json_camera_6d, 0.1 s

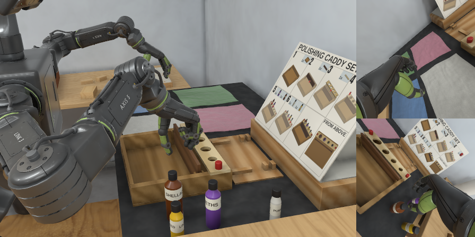R 2 65 872, 4 92 39, 84 -24 48, 38, tips 15 20 124, 23 74 126, 6 73 125, -10 40 66, -22 39 60. L -87 -168 1452, 4 92 38, -98 12 -18, 65, tips 15 -7 124, 21 -87 125, 4 -87 125, -13 -87 122, -28 -90 109. Base. Camera 591, -5 -92 -39
{"right": {"position": [0.002, 0.065, 0.872], "rotation": [-0.536, -0.304, 0.788, 0.843, -0.242, 0.480], "gripper": 0.038, "thumb": [0.015, 0.020, 0.124], "index": [0.023, 0.074, 0.126], "middle": [0.006, 0.073, 0.125], "ring": [-0.010, 0.040, 0.066], "little": [-0.022, 0.039, 0.060]}, "left": {"position": [-0.087, -0.168, 1.452], "rotation": [0.211, 0.365, -0.907, -0.977, 0.118, -0.180], "gripper": 0.065, "thumb": [0.015, -0.007, 0.124], "index": [0.021, -0.087, 0.125], "middle": [0.004, -0.087, 0.125], "ring": [-0.013, -0.087, 0.122], "little": [-0.028, -0.090, 0.109]}, "base": [0.000, 0.000, 0.000]}

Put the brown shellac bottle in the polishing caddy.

{"right": {"position": [-0.010, 0.079, 0.863], "rotation": [-0.579, -0.290, 0.762, 0.814, -0.257, 0.521], "gripper": 0.039, "thumb": [0.015, 0.020, 0.124], "index": [0.023, 0.074, 0.126], "middle": [0.006, 0.073, 0.125], "ring": [-0.010, 0.040, 0.065], "little": [-0.021, 0.039, 0.060]}, "left": {"position": [-0.088, -0.168, 1.452], "rotation": [0.212, 0.366, -0.906, -0.976, 0.119, -0.180], "gripper": 0.065, "thumb": [0.015, -0.007, 0.124], "index": [0.021, -0.087, 0.125], "middle": [0.004, -0.087, 0.125], "ring": [-0.013, -0.087, 0.122], "little": [-0.028, -0.090, 0.109]}, "base": [0.000, 0.000, 0.000]}
